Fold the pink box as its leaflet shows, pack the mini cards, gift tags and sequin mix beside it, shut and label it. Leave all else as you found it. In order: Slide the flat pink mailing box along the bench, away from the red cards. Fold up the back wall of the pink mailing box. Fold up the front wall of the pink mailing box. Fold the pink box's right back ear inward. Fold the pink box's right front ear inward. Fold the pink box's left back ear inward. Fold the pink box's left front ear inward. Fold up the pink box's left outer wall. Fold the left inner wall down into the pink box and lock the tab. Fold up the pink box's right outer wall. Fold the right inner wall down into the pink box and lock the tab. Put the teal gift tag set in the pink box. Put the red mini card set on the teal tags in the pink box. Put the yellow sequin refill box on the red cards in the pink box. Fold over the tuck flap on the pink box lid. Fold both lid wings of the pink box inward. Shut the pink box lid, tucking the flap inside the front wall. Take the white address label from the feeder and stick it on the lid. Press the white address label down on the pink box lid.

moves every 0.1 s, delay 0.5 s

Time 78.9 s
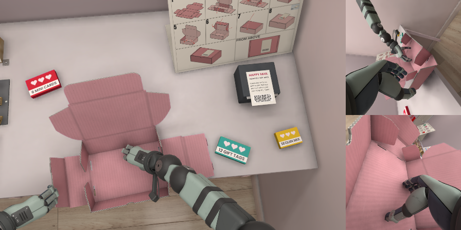C575 R475746276498600502411498545080t513493603i517585605m503586605r490586602e541659226 L413713247494591540407510465033t513483604i518439605m503437605r490436602e355642169

L501531501489491491500
Rt501505501 L504532501490491491500
Rt501504501 L505532501493493493500
L505531501497497497500
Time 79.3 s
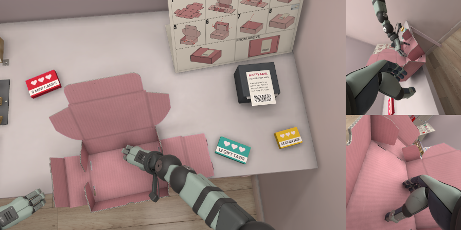C575 R475746276498600502411498545080t513493603i517585605m503586605r490586602e541659226 L406721244502596527413515452035t513485604i518437605m503437606r490436602e352647167

L515522504501501498500
L531507507504503496500
L532498507506504494500
Rt501505501 L520496504506505493500
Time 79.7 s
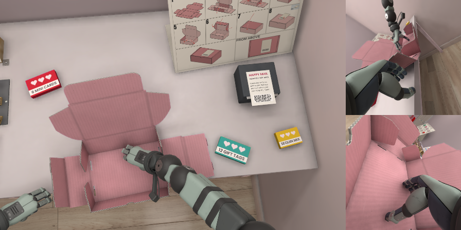C575 R475746276498600502411498545080t513493603i517585605m503585605r490586602e541659226 L407737244513598512424518438036t513485604i518437605m503437606r490436602e353653174

L510497502506505492500m500500499
L507497502506505492500
Rt501504500 L507497502505505492500i500499501
L507497502505505492500
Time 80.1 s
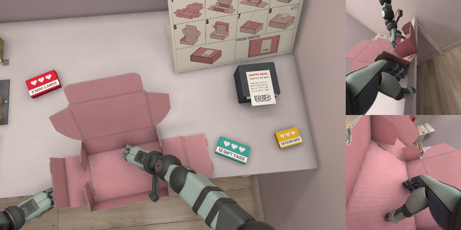C575 R475746276498600502411498545080t513493603i517585605m503585605r490586602e541659226 L416742246519597515423525441036t513485604i518437605m503437606r490436602e355656182

L507497503505505492500
L507497502505505492500
L506497502505505492500m500499501
L506498503505505492500
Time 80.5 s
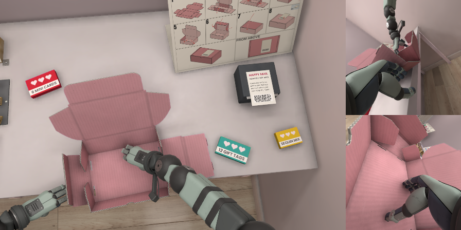C575 R475746276498600502411498545080t513493603i517585605m503585605r490586602e541659226 L420740247532592521423538449035t513485604i518437605m503437605r490436602e355660182

L506498503504505492500m500498501
L506498503504505492500
Rt502504501 L506498503504505492500m501497500
L506498502504504492500
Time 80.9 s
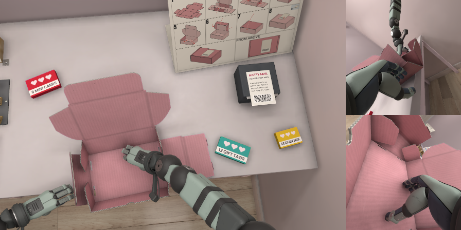C575 R475746276498600502411498545080t513493603i517585605m503586605r490586602e541659226 L423739248544586525425551458035t513485604i518436606m503438605r490436602e355664184

Rm501494501 L507499502504504492500
L507499503504505491500
L507497503504505491500
L508494504503505491500
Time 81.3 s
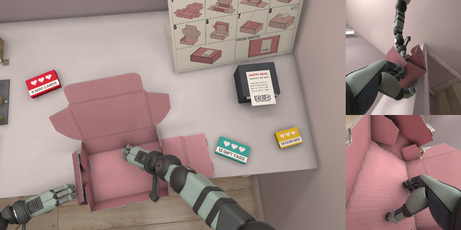C575 R475746276498600502411498545079t513493603i517585605m503586605r490586602e541659226 L425738250556578526429562467035t513485604i518436606m503438605r490436602e356669186

L509492504503505490500i500499499
L509492505504504490500m499499500
L512492505503504492500t500503500i500494499m499496500r500497500
L517490505502504494500t500501500i500494500m499499500r500499500
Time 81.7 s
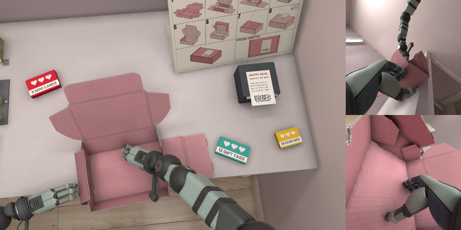C575 R475746276499600502411498545080t513493603i517585605m504585605r490586602e541659226 L428736251568569527436573475036t513485604i518437606m504436605r490436602e359676189

L518490504501504498500t500504500i500491500m500497500r500496500
L515494504499503502500t500501500i500495501m500501500r500499500
L512496503498503504500t500504501i500496501m500497501r500497500
L512496503498502505500i500500501m500496501
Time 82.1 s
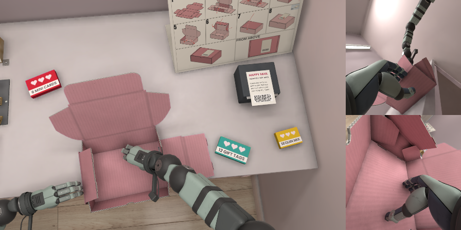C575 R475746276499600502411498545079t513493603i517585605m504585605r490586602e541659226 L432733252578557525445582483036t513485604i518438604m503435605r490435602e362683192

Rm500495502 L509497502499502504500t500502500i500501500
L505499501m500497500
L502501500500500501500
hold
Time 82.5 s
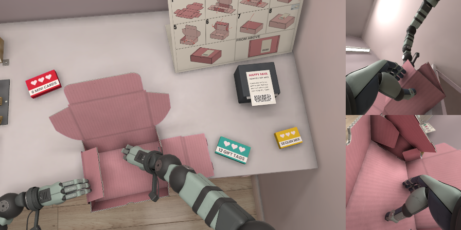C575 R475746276499600502411498545079t513493603i517585605m504586605r490586602e541658226 L438729254579557520444582486044t513488604i518430605m503434605r490433602e364682196

Lm501499500
hold
hold
hold
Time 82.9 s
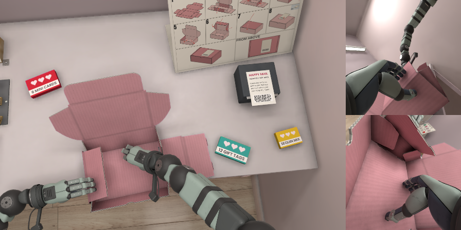C575 R475746276499600502411498545079t513494603i517585605m503586605r490586602e541658226 L440729254578560519441580486047t513490604i518431605m503430605r490431602e365679197

Rt502503500m500494502 Lm500501500
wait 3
Lm500501500
hold
Rt503503501 Lm499502500
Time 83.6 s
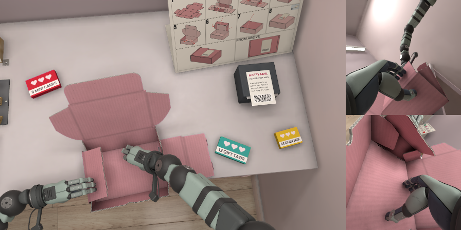C575 R475746276499600502411498545079t513494603i517585605m503586605r490586602e541659226 L440729254577560519441580486047t513490604i518431605m504430605r490431602e365679197

hold
hold
Lm500501501
hold
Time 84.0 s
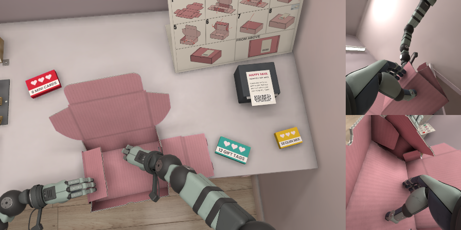C575 R475746276498600502411498545079t513494603i517585605m503586605r490586602e541659226 L440729254577560519441580486047t513490604i518431605m504430605r490431602e365679197

hold
L502502501498501506500r500499500
L504505502497502512500t500501500
L506506502497502515500m500501499e503478505
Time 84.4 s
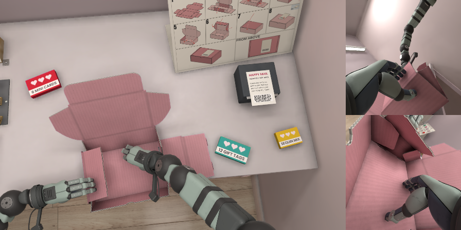C575 R475746276498600502410498545079t513493603i517585605m503585605r490586602e541659226 L440729254577560519441580486046t513490604i518431605m503431605r490431602e365679197

Re499509501 L505508502497502514500e504480507
L503508502497502513500e506483507
Rm500495501 L502509502497502511500m500506499e507487508
L502509501497501507500
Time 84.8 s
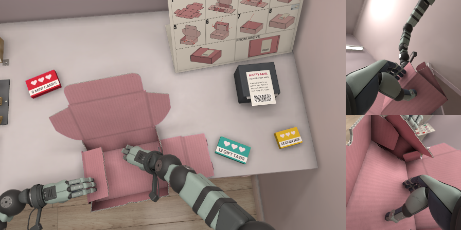C575 R475746276498600502410498545079t513493603i517585605m503585605r490586602e541659226 L441730254573567517435575486048t513490604i518431605m503429606r490430602e365675198

Lm500509499
Li500504501m500510500
Lm500511500
R504511496t503504501i500499500m501493501r500499500 Li500505501m500512500
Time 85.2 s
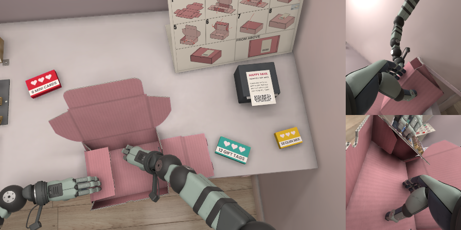C575 R475746276498600502410498545079t513494603i517585605m503586605r490586602e541659226 L441731255561578513423562486051t513491604i518428605m503425605r490430602e367667200

R504498496t504501500i500503500m501497502r500503500 L501507500499499499500m500513499
R504484496t504499499i500504499m501499502r500505500 L500505500500498496500i500505500m500513499
R502475498t500496500m501500502r500504500 Lm500513498
R500474499t497495500m500505499 Li499505499m500513498
R501479499t497496500 L500504498499499501500
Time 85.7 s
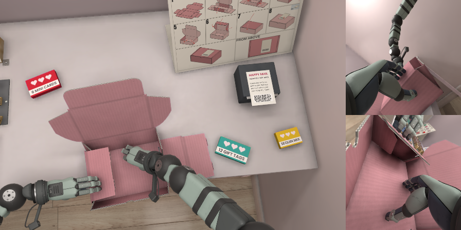C575 R475746276499600502411498545079t513494603i517585605m503586605r490586602e541659227 L441731255560579512422562486051t513491604i518428606m503426605r490430602e367667200

R501480499m500504498 Li499503500m500511499
R501480500501503500500
R502479502502508501500 Li500501500
R504480503503513503500
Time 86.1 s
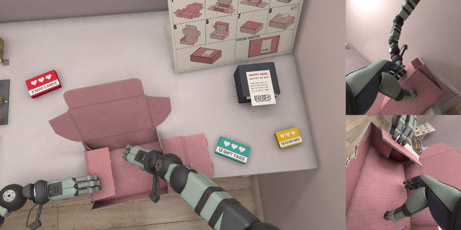C575 R476738275500600500411500545081t515491604i518589604m504586607r490590602e543653225 L442731255564575513426566486048t513491604i518431606m504430605r490430602e366669199

R505480503504516503500 Li500500499m500510499
R507480499505518503500e513492493
R508483494505518503500 Li500499500
R509488490505518503500 Li500498500
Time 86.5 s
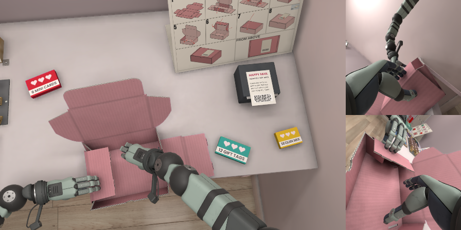C575 R476730276499600501413499550081t513489603i518589604m504590605r490590602e545647223 L442731255564575514426566486047t513491604i517433605m503431605r490430602e366669199

R510493487505518503500
R511496485505519504500 Li500499500m500510498
R511497484505518504500
R511498483505518503500
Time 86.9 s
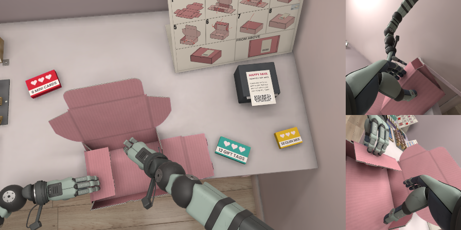C575 R478722276496600508426492567081t513489603i518589604m504590605r490590602e549644221 L442731255564575514426566486047t513491604i517433605m503430606r490430602e366669199

R511498483504518502500
R511498482504519503500
R511499482504519503500
R511499482505518503500
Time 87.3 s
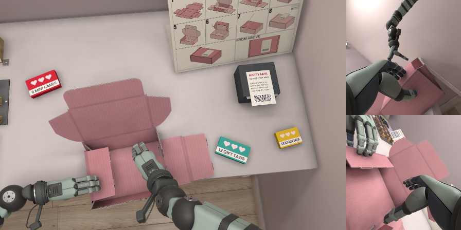C575 R483719270494598518451482585081t513489603i518589604m504590605r490590602e554640217 L442731255564575514426566486048t513491604i517431605m503431605r490430602e366669199

R511498482505517503500e467492505
R507498489503511502500
hold
hold
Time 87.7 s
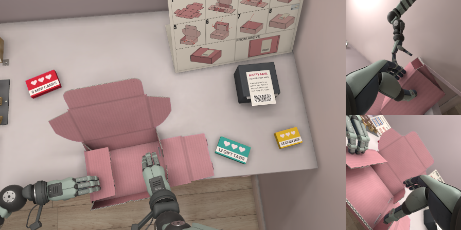C575 R488718263496597525476474594081t513489603i518589604m504590605r490590602e548636217 L442731255564575514426566486048t513491604i517431605m503431605r490430602e366669199

hold
hold
Lm500509499
R501500498
